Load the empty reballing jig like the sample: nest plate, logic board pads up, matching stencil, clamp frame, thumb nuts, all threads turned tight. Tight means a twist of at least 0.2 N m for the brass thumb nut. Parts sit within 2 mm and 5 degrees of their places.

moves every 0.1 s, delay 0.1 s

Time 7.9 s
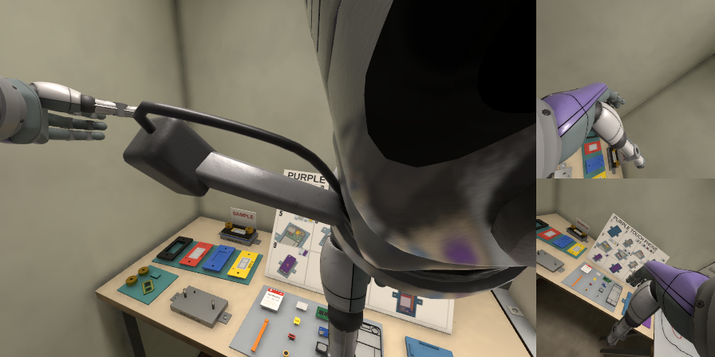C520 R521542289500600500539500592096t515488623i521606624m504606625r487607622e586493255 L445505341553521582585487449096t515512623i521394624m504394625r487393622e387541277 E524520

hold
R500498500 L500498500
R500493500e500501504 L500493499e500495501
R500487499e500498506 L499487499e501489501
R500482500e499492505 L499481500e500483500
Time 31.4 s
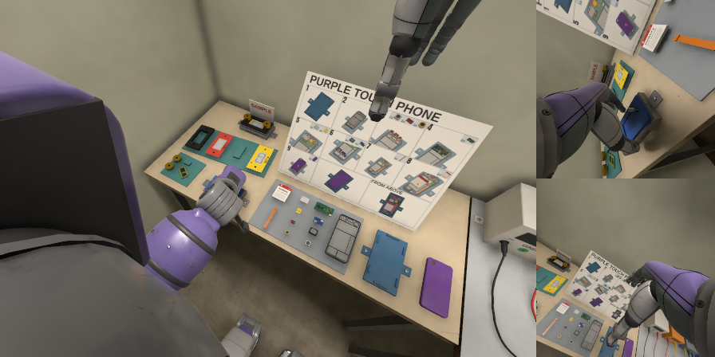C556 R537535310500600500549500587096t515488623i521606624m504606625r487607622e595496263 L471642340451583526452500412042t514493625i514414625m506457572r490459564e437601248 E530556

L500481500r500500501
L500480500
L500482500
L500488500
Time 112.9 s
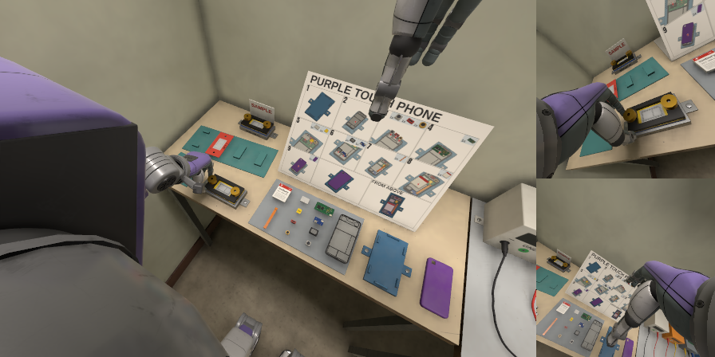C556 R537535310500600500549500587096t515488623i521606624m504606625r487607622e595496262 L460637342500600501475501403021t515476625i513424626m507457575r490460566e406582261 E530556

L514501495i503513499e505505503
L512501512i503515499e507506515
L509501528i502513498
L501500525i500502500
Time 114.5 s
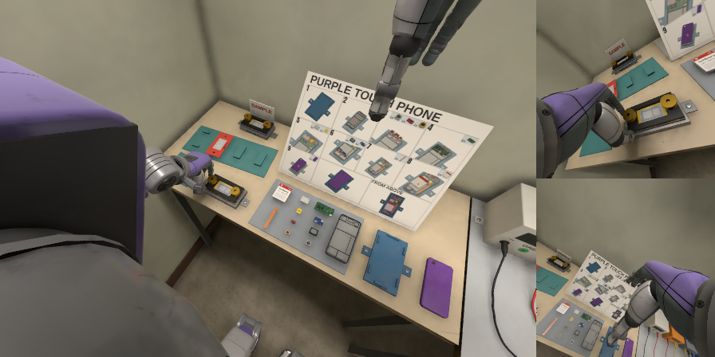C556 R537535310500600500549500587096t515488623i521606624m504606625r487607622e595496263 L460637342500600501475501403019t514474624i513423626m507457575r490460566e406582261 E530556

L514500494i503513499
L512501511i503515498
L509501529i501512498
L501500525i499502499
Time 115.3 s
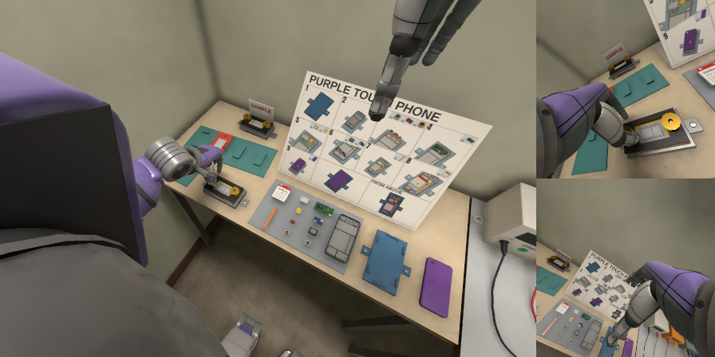C556 R537535310500600500549500587096t515488623i521606624m504606625r487607622e595496263 L464637349501600500475500403022t522481625i515432625m507457575r490460566e408584268 E530556

L485500506t490489498i500499500
L486500490t492485498
L490501472t497488498
L499500476t501499500
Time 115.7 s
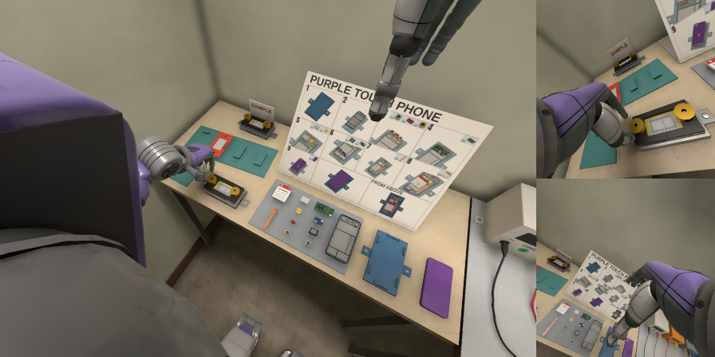C556 R537535310500600500549500587096t515488623i521606624m504606625r487607622e595496262 L458638346500600500475500403014t512473624i515431625m507457575r490460566e404581261 E530556

L508499491t503504501
L514500497
L517500496i501506499
L516500492t501502500i502510499
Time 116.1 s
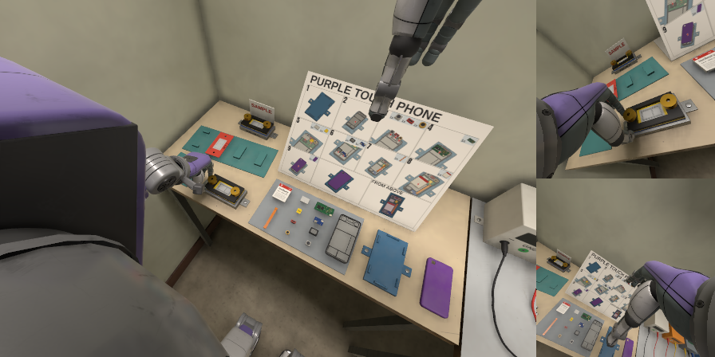C556 R537535310500600500549500587096t515488623i521606624m504606625r487607622e595496262 L461637342500600501475501403020t514475624i513423626m507457575r490460566e407583260 E530556

L514500494t501501500i503513499
L512501511i503515498
L509501529i501512498
L501500524i500501500
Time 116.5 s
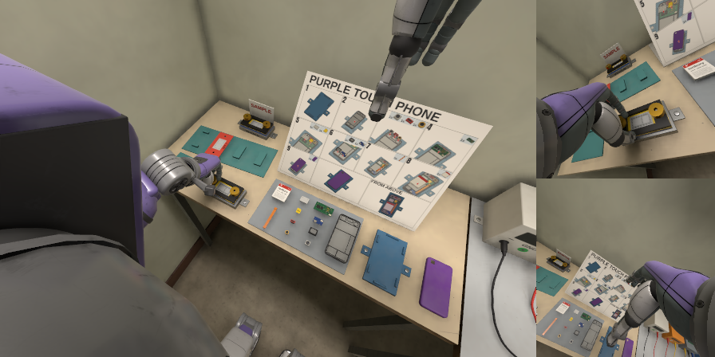C556 R537535310500600500549500587096t515488623i521606624m504606625r487607622e595496263 L466638343500600500475500403016t515476624i516433625m507457575r490460566e409585263 E530556

L492500510i499496501
L487500503i499495501
L485500504t494494499
L484500507t491493499e490490503
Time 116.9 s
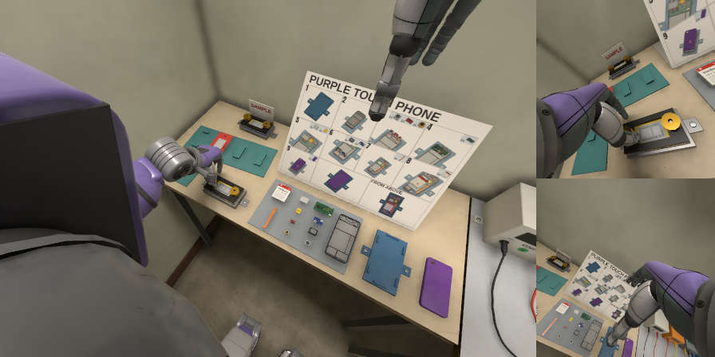C556 R537535310500600500549500587096t515488623i521606624m504606625r487607622e595496263 L464638349501600500475500403022t523481625i515432625m507457575r490460566e408584268 E530556

L485500509t489490498
L491500508t491485498
Lt496487498
L500500500t501498500
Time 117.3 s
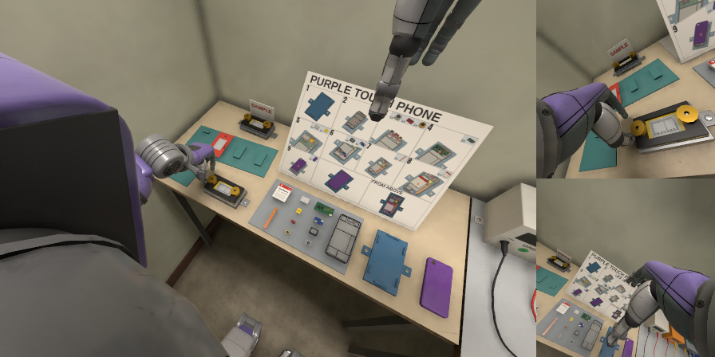C556 R537535310500600500549500587096t515488623i521606624m504606625r487607622e595496263 L459638351500600500475500403014t511473624i515431625m507457575r490460566e407582269 E530556

Lt504503501
Lt504505501
Lt503504501
L498500490t503504501
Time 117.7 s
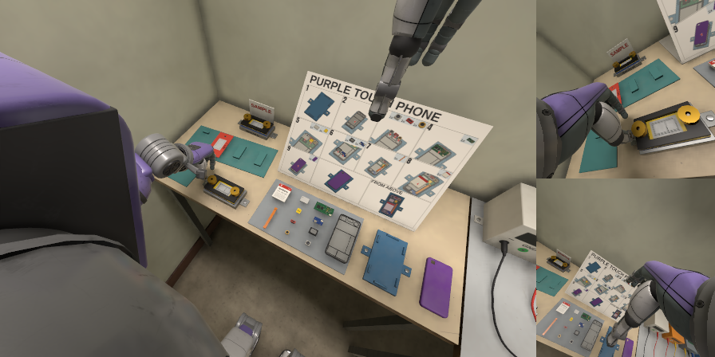C556 R537535310500600500549500587096t515488623i521606624m504606625r487607622e595496263 L459638351500600500475500403015t513474624i515431625m507457575r490460566e406582269 E530556

L493500472
L495500470t502502500
L504500484t500500499
L512501496t499499500
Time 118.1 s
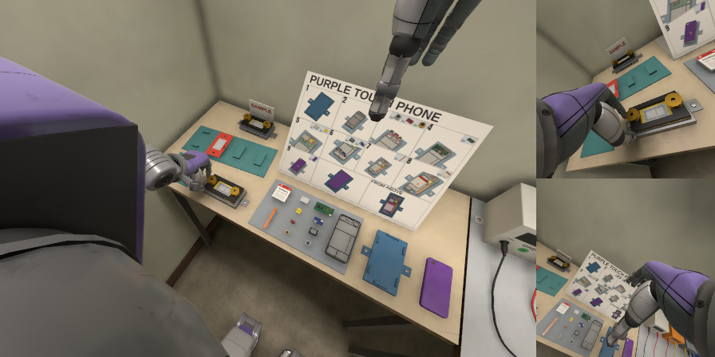C556 R537535310500600500549500587096t515488623i521606624m504606625r487607622e595496263 L457638342500600501475501403020t516477625i514427626m507457575r490460566e405581260 E530556

L515501497t499499500
L517500494i502508499
L516500491i502511499
L513501502i503514498
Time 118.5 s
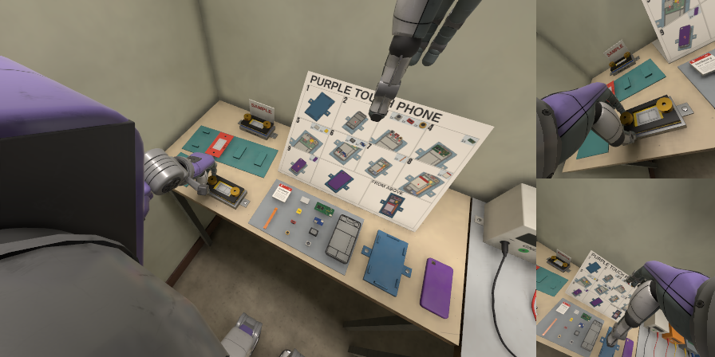C556 R537535310500600500549500587096t515488623i521606624m504606625r487607622e595496263 L463637341500600501475501403021t515476624i514422626m507457575r490460566e408584260 E530556

L511501522i502514498
L505501528
L496500517i499498501
L489499506i499495501
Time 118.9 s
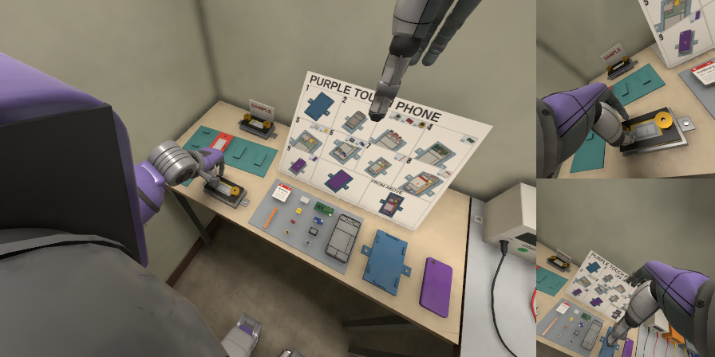C556 R537535310500600500549500587096t515488623i521606624m504606625r487607622e595496263 L466638348500600500475500403018t517480625i516436624m507457575r490460566e410586268 E530556

L486500504t496495499
L484500506t493494499
L484500509t490491498
L485500499t490487498
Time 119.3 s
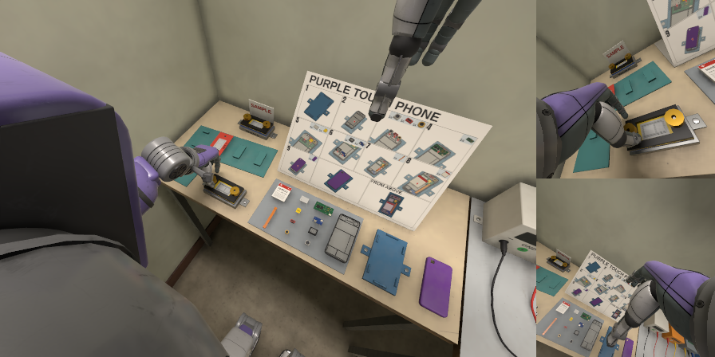C556 R537535310500600500549500587096t515488623i521606624m504606625r487607622e595496263 L461638350500600500475500403026t519485625i515431625m507457575r490460566e407583268 E530556

L488500478t495485498
L495501472t500496500
L504500483t503502501
L511500495t503504501
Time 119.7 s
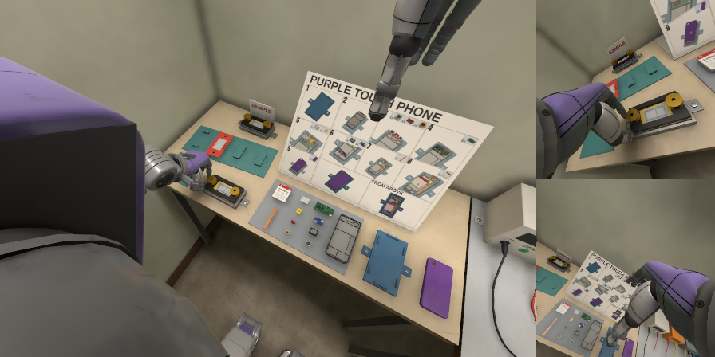C556 R537535310500600500549500587096t515488623i521606624m504606625r487607622e595496263 L458638343500600501475501403015t512472624i515427626m507457575r490460566e405581260 E530556

L515500497
L517500494t501502500i502508499
L516500491i502511499
L513501501i502514498
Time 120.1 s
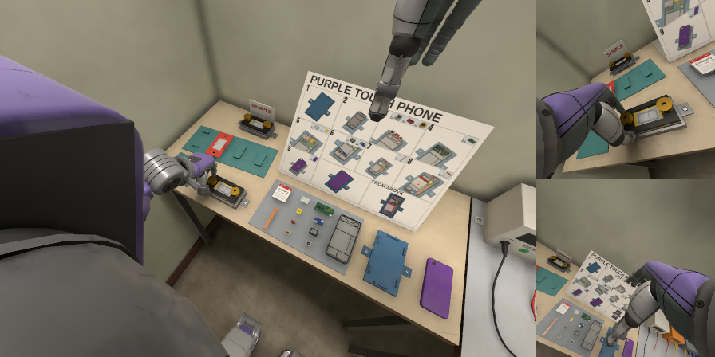C556 R537535310500600500549500587096t515488623i521606624m504606625r487607622e595496262 L462638341500600501475501403021t514475624i514422626m507457575r490460566e408584260 E530556

L511501522i502514498
L505500529i501509498
L496500517i499499500
L489500505i499495501
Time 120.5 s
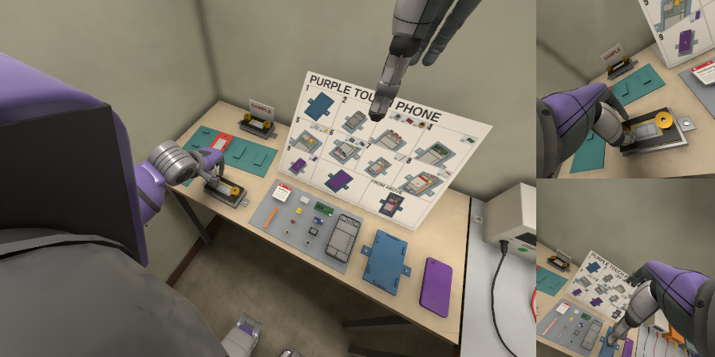C556 R537535310500600500549500587096t515488623i521606624m504606625r487607622e595496263 L467638348500600500475500403016t516478625i516436624m507457575r490460566e411587267 E530556

L486500503t496494499
L484501506t493494499i500497501
L484501509t490492499
L485500499t490487498i500499500
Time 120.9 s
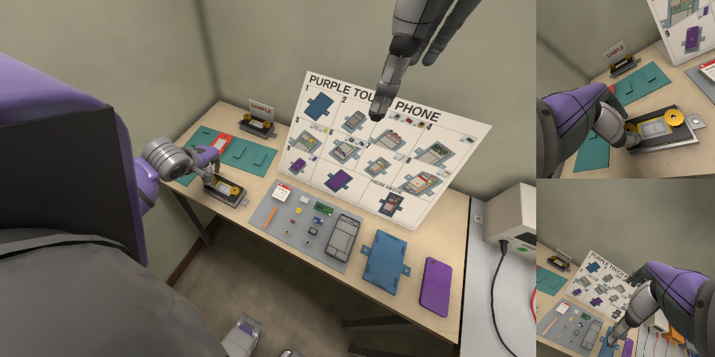C556 R537535310500600500549500587096t515488623i521606624m504606625r487607622e595496263 L462638349500600500475500403025t522484625i515432625m507457575r490460566e409585267 E530556

L488500478t494485498
L495500472t500495499
L504500483t503502500
L511500495t503504501
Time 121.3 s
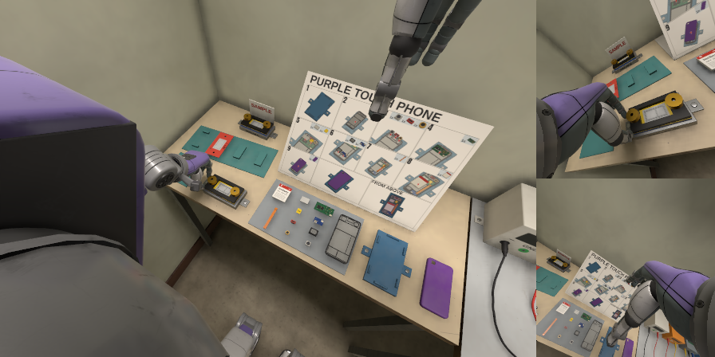C556 R537535310500600500549500587096t515488623i521606624m504606625r487607622e595496263 L457638343500600500475500403013t511471623i515429625m507457575r490460566e405582260 E530556

L515500497i501505500e505505504
L516500494i502508500
L515500491t501501500i502511499
L511497492i503514498
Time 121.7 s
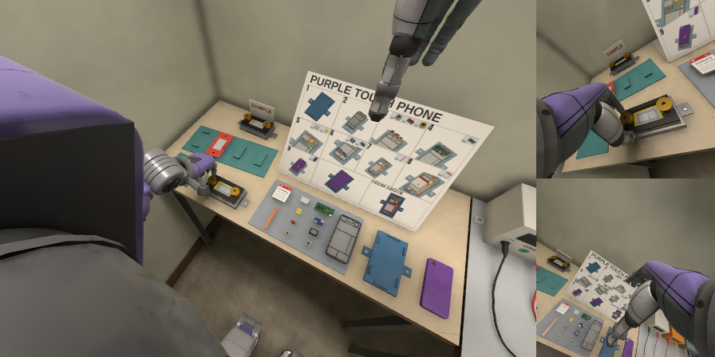C556 R537535310500600500549500587096t515488623i521606624m504606625r487607622e595496262 L463638341500600501475501403021t514475624i514421626m507457575r490460566e408584259 E530556

L505492495i502515498
L497489504i501512498
L491490517i500507498
L489493520
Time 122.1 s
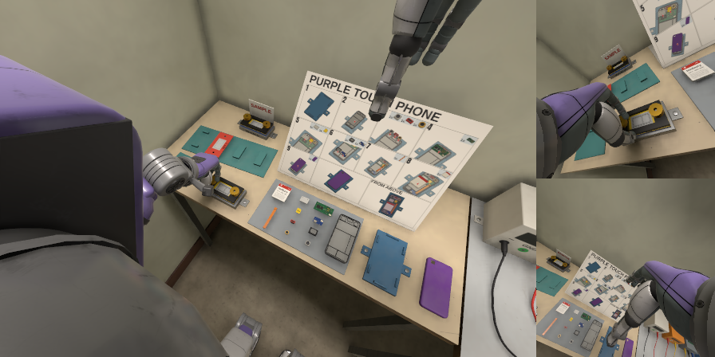C556 R537535310500600500549500587096t515488623i521606624m504606625r487607622e595496263 L464634341500600500474500403014t515476624i517437624m507457575r490460566e407583263 E530556

L495497510i499496501
Li499493502
hold
Li500496500
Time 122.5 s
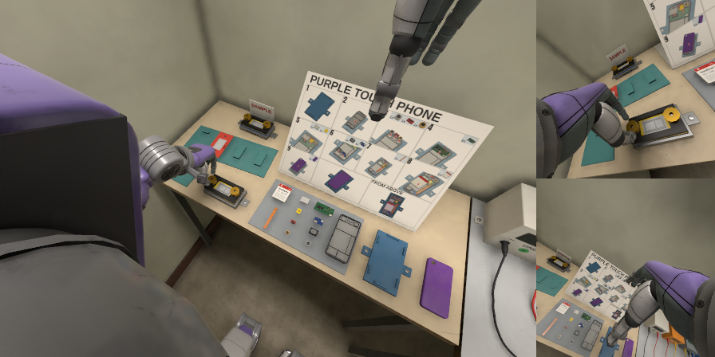C556 R537535310500600500549500587096t515488623i521606624m504606625r487607622e595496263 L462633345500600500474500403016t515476624i515433625m507457575r490460566e406582265 E530556

Li500498500
hold
Lt500504501i499494501
Lt500515502i499483502
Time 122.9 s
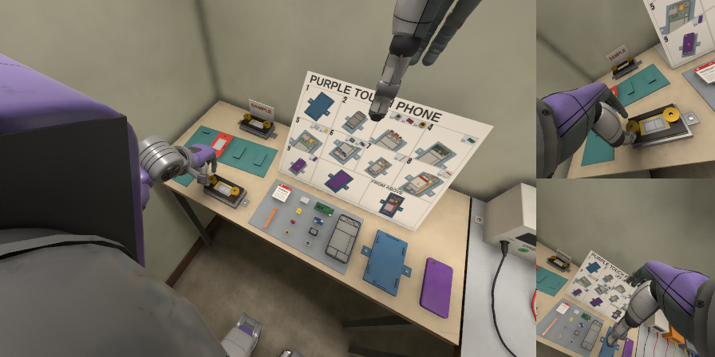C556 R537535310500600500549500587096t515488623i521606624m504606625r487607622e595496263 L462633345500600500475500403018t515476624i515430626m507457575r490460566e406583264 E530556

Lt500527501i500474501
Lt500530498i501473498
Lt500522496i501480496
Lt500512497
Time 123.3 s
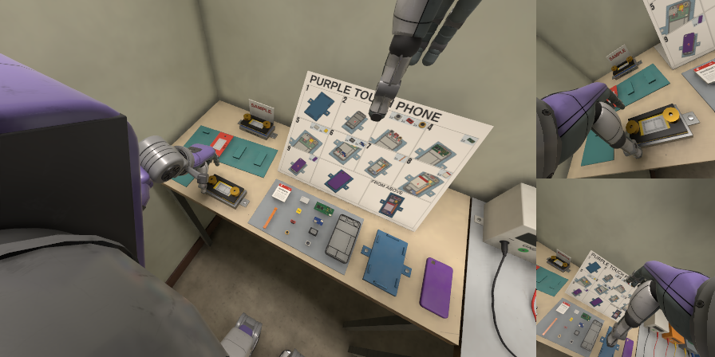C556 R537535310500600500549500587096t515488623i521606624m504606625r487607622e595496263 L462633345500600500475500403061t515505625i515401626m507457575r490460566e406583264 E530556

hold
hold
hold
L500500500500499500500t500490502i500510502
L500500500500498500500t500485502i500516502
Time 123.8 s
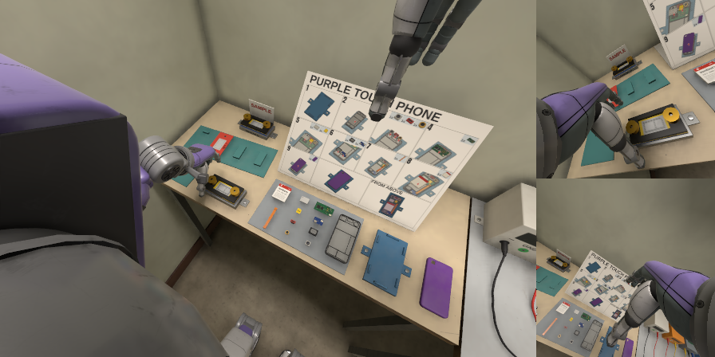C556 R537535310500600500549500587096t515488623i521606624m504606625r487607622e595496263 L462633345500600500475500403069t515511623i515396624m507457575r490460566e407583264 E530556

L500500500500497500500t500485499i500517496
L500500500500497500500t500488494i500513491
L500500500500496500500t500489487i500511483
L500500500500495500500t501489485i501510487
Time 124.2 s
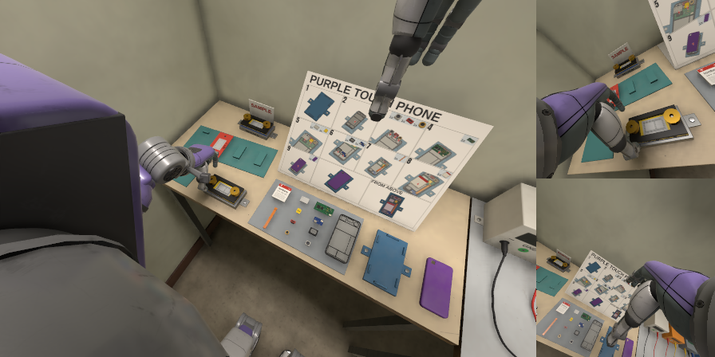C556 R537535310500600500549500587096t515488623i521606624m504606625r487607622e595496263 L462633345500600500480500402039t515491618i516418615m507457575r490460566e408584263 E530556

L500500500500495500500t501490488i501510492
L499500501500495500500i500503498
L499500500499494500500i500504500
L500500500500493500500t500497499i500501500
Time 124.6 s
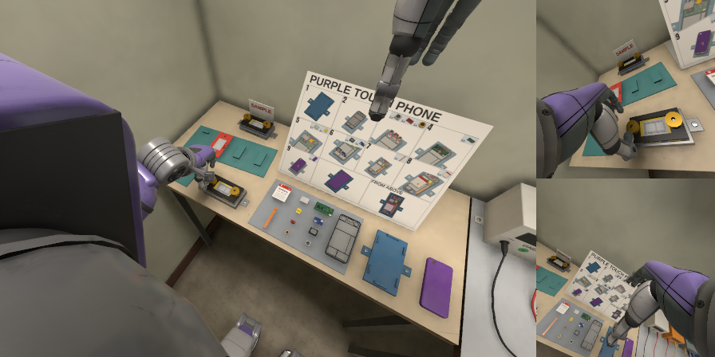C556 R537535310500600500549500587096t515488623i521606624m504606625r487607622e595496263 L462633345500600500487500401026t516482607i516426608m507457575r490460566e410586263 E530556

L500500500500493500500t500496499i501505499m500500499r500500499
L500500500500493500500t500499500i500501500m499500500
L500500500500493500500t500499500i500503499
L499500500500493501500t501494499i501507498m500500497r500500498
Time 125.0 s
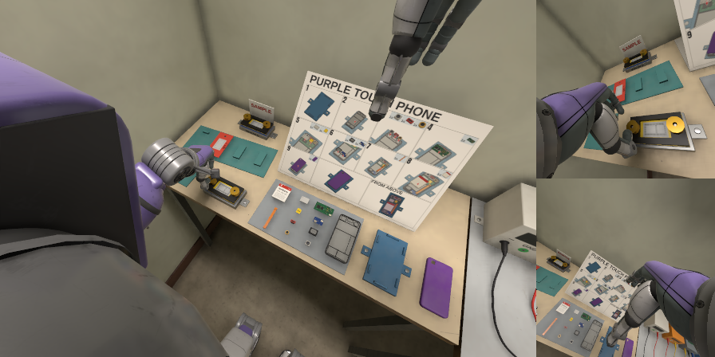C556 R537535310500600500549500587096t515488623i521606624m504606625r487607622e595496263 L462633345501600500499500400021t516479606i517430607m506457574r490460566e415590261 E530556

L499500501500494501500t500499500i500499500m501500500r500500501
L500500500500494500500m500500501r500500501
L500501500500495500500t500502501
L500500500500496500500
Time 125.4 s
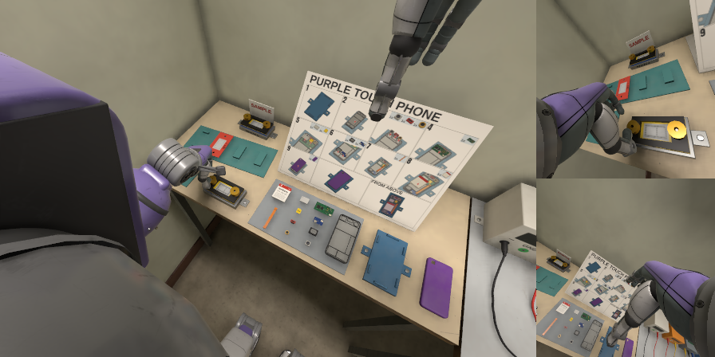C556 R537535310500600500549500587096t515488623i521606624m504606625r487607622e595496263 L461633345500600500508500400020t516478606i517429607m506457574r490460566e418592261 E530556

L500500500500496500500
L500501500500496500500
L500507500
L500513500
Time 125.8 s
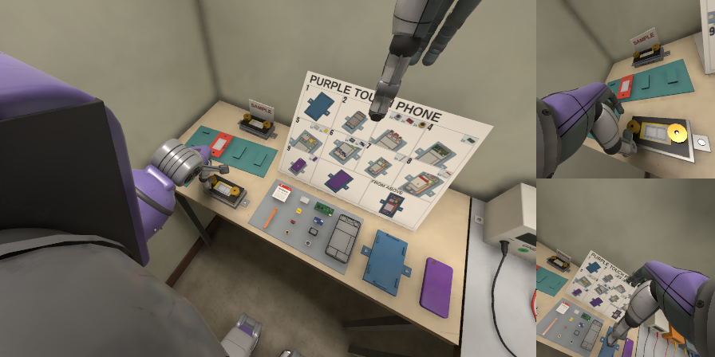C556 R537535310500600500549500587096t515488623i521606624m504606625r487607622e595496263 L461633345500600500513500401020t517478607i517429607m506457575r490460566e419593261 E530556

L500515500
L500514500
L500511500
L500509500
